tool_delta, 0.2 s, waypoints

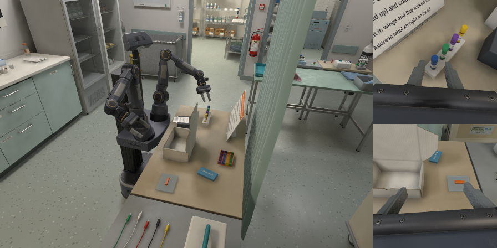R -217 721 1025, 82 53 -23, -19 -12 -97, 110. L 188 812 1604, 29 67 -68, -92 0 -40, 38. Base. Camera 1771, 1 55 84, 100 -3 0

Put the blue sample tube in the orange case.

R500500500 L500500502
